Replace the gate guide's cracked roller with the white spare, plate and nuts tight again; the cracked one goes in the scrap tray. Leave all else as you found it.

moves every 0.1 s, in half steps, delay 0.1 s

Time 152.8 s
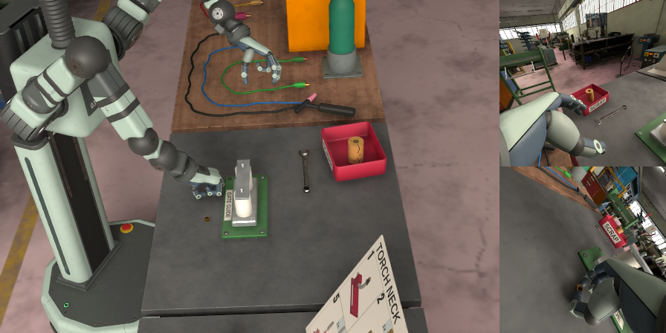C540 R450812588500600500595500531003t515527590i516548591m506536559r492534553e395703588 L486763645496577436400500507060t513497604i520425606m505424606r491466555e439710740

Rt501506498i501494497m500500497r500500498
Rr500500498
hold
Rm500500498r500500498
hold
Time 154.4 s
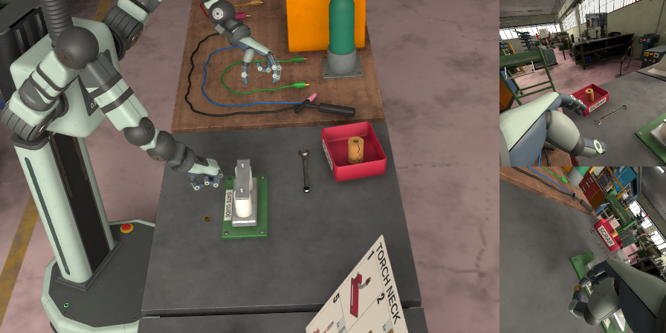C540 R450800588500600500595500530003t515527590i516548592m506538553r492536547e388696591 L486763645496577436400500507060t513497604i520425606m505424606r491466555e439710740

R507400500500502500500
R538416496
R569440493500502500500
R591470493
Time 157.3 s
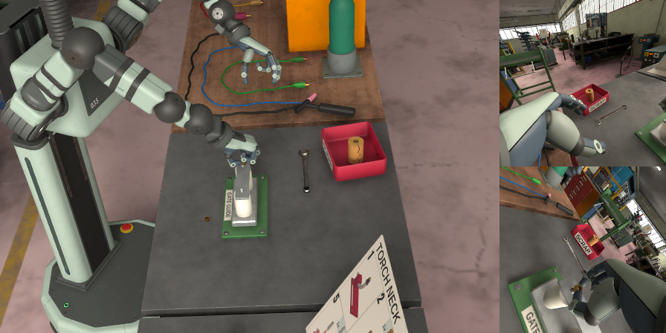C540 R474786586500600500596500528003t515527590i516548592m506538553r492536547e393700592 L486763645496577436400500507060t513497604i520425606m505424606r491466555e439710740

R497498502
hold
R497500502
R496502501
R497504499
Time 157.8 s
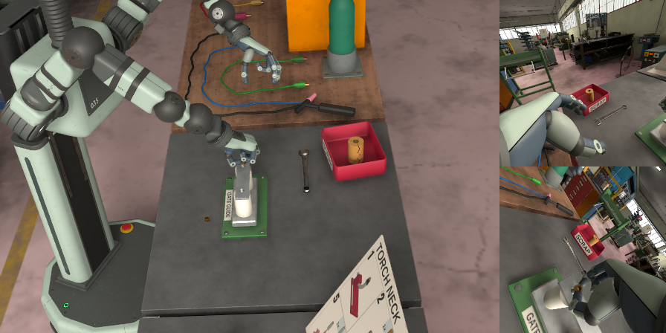C540 R474786587500600500596500528003t515527590i516548592m506538553r492536547e393700593 L486763645496577436400500507060t513497604i520425606m505424606r491466555e439710740

R497506499
R497498499
hold
hold
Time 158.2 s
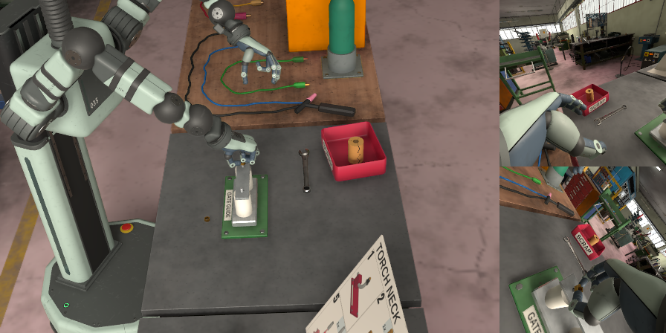C540 R474786587500600500596500528003t515527590i516548592m506538553r492536547e393700593 L486763645496577436400500507060t513497604i520425606m505424606r491466555e439710740

hold
hold
hold
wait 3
R499500498
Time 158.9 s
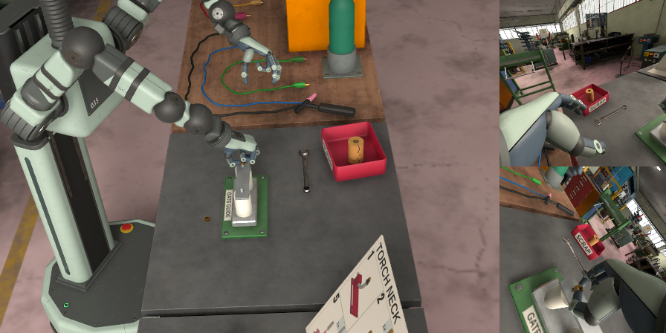C540 R474786587500600500596500528003t515527590i516548592m506538553r492536547e393700593 L486763645496577436400500507060t513497604i520425606m505424606r491466555e439710740

hold
R497502499
R497504499
hold
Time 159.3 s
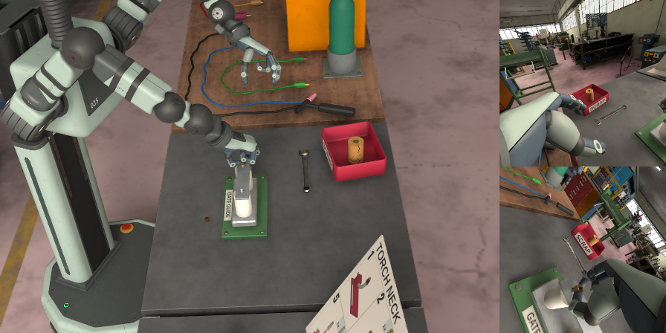C540 R474786587500600500596500528003t515527590i516548592m506538553r492536547e393700592 L486763645496577436400500507060t513497604i520425606m505424606r491466555e439710740

R497498499
hold
hold
hold
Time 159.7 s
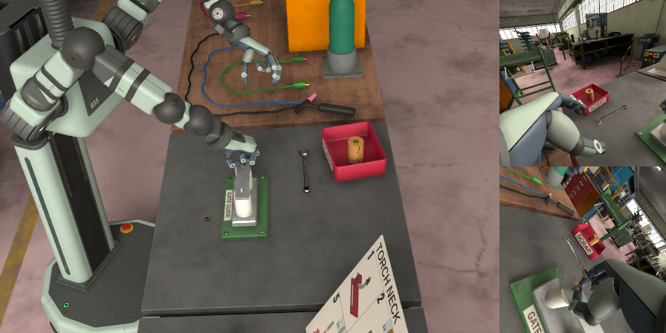C540 R474787586500600500596500528003t515526590i516547592m506538553r492536547e393700592 L486763645496577436400500507060t513497604i520425606m505424606r491466555e439710740

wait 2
Rt500505498i500496498
Rt500501499i500499499
Rt500499500i500501500
hold
Rt500499500i500502500
Rt500498500i500502500
Rt500496500i500504500
R497498499t499492501i499509500m500499503r500499503
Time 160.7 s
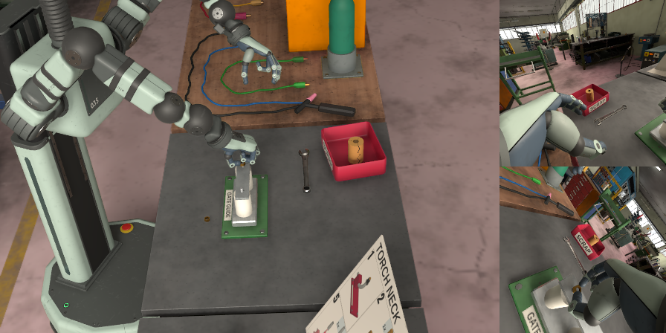C540 R474786586500600500596500528006t515524590i516549592m506538553r492536547e393700592 L486763645496577436400500507060t513497604i520425606m505424606r491466555e439710740

Rt500495500m500500505r500499504
Rt500498500m500500505r500499504
Rt500502500i499502500m500500505r500499505
Rm500500505r500499504
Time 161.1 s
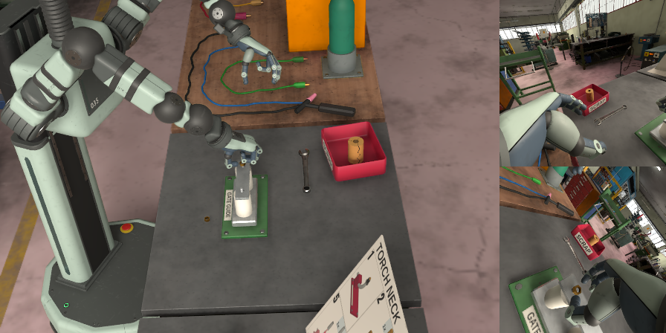C540 R474786586500600500596500528016t515519591i515558592m506537557r492535551e393700592 L486763645496577436400500507060t513497604i520425606m505424606r491466555e439710740

R494500502
R479500512r500500502
R468502516
R475500502
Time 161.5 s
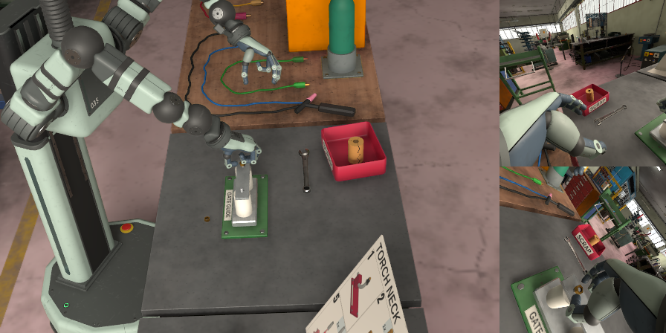C540 R472786588500600500596500528014t514521591i514558592m506537562r492534555e392698594 L486763645496577436400500507060t513497604i520425606m505424606r491466555e439710740

R487500480
R494500466
R499500458
R511502459
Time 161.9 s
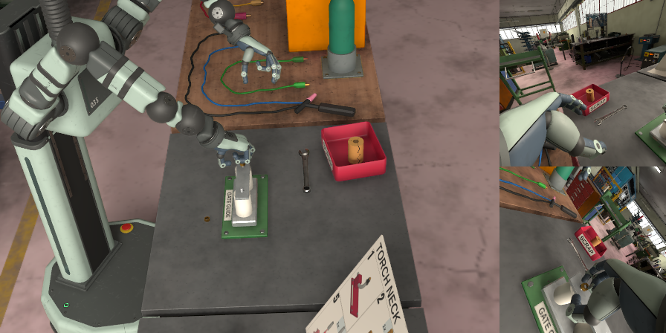C540 R470786587500600500595500530016t514521591i515562593m506537562r492534555e391698591 L486763646496576436400500507060t513497604i520425606m505424606r491466555e439710740

R517504482i500494499
R513500516i500498500
R502496539
R488496539
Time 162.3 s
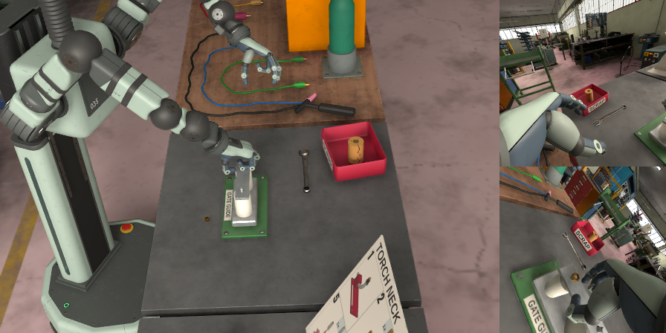C540 R472787584500600500596500529014t514521591i514557592m506537562r492534555e392699592 L486763644496577436400500507060t513497604i520425606m505424606r491466555e439710740

R478498524
R482500498
R489500476
R492502467
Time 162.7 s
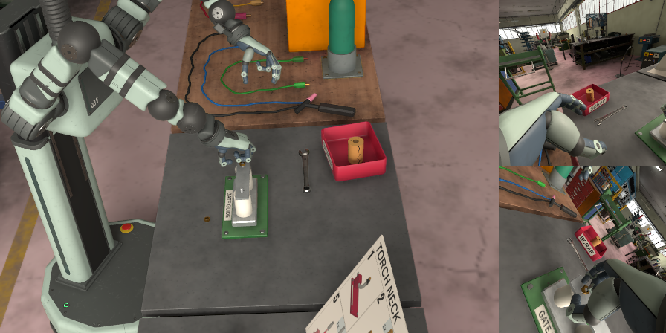C540 R470787588500600500596500529014t514521591i514558592m506537562r492534555e391698593 L486763645496577436400500507060t513497604i520425606m505424606r491466555e439710740

R496502457
R509502458i499497499
R517504479
R514500514
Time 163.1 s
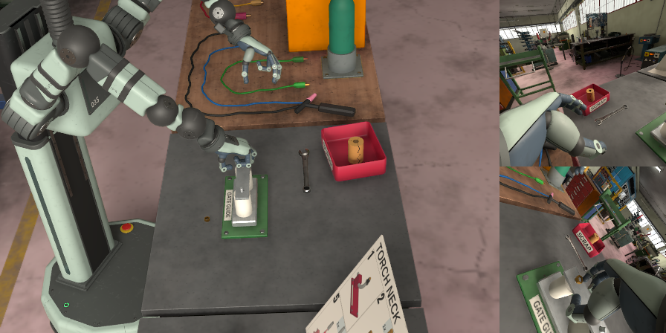C540 R471787582500600500596500529014t514521591i514559592m506537562r492534555e392700590 L486763645496577436400500507060t513497604i520425606m505424606r491466555e439710740

R502496539
R486496540
R478498524
R482500498
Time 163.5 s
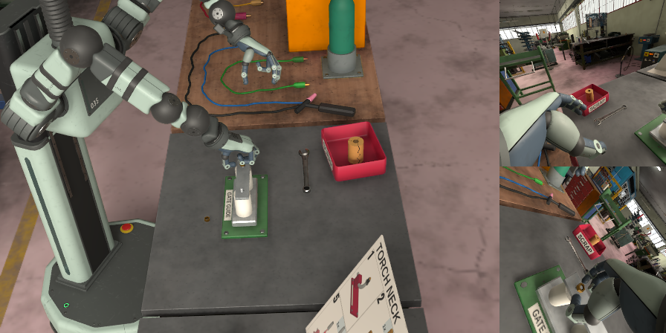C540 R471787589500600500596500528014t514521591i514558591m506537562r492534555e391698594 L486763645496577436400500507060t513497604i520425606m505424606r491466555e439710740

R489500476
R494500466
R499500458
R510502457
